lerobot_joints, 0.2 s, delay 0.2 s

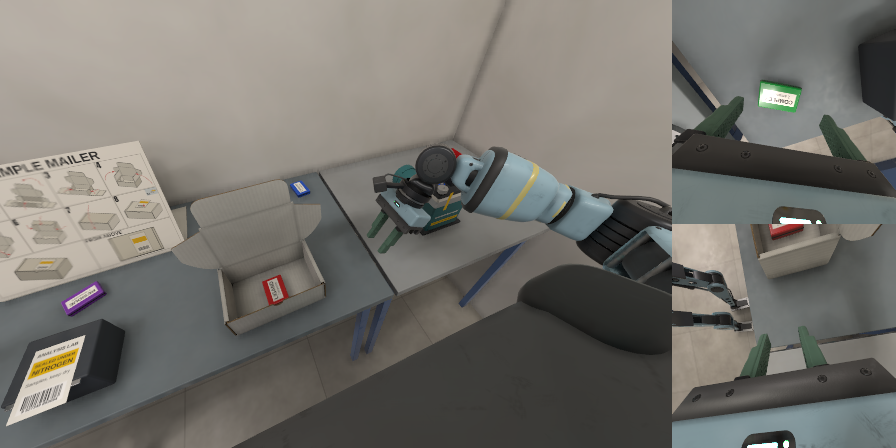R joints 77 61 -54 109 96 -79 128, 461 -256 908, -1 47 -88, 100 3 1, 40. L joints 108 68 -97 64 -85 77 -40, 505 599 866, 0 -2 -100, -58 -82 2, 107. Torso joints 426. Base. Camera 177 -31 1335, 63 -27 -73, -39 -92 0
{"right_j1.pos": 77.1, "right_j2.pos": 61.5, "right_j3.pos": -54.5, "right_j4.pos": 108.7, "right_j5.pos": 96.0, "right_j6.pos": -78.7, "right_j7.pos": 128.0, "right_grip.pos": 36, "left_j1.pos": 108.4, "left_j2.pos": 68.4, "left_j3.pos": -97.2, "left_j4.pos": 64.3, "left_j5.pos": -85.0, "left_j6.pos": 77.2, "left_j7.pos": -40.0, "left_grip.pos": 97, "t1.pos": 425.9, "forward.pos": 0.0, "left.pos": 0.0, "turn_left.pos": 0.0}

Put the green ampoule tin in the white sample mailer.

{"right_j1.pos": 77.2, "right_j2.pos": 61.4, "right_j3.pos": -54.5, "right_j4.pos": 108.7, "right_j5.pos": 96.0, "right_j6.pos": -78.8, "right_j7.pos": 128.1, "right_grip.pos": 36, "left_j1.pos": 107.5, "left_j2.pos": 67.9, "left_j3.pos": -97.2, "left_j4.pos": 61.7, "left_j5.pos": -85.3, "left_j6.pos": 76.2, "left_j7.pos": -40.1, "left_grip.pos": 97, "t1.pos": 425.9, "forward.pos": 0.0, "left.pos": 0.0, "turn_left.pos": 0.0}
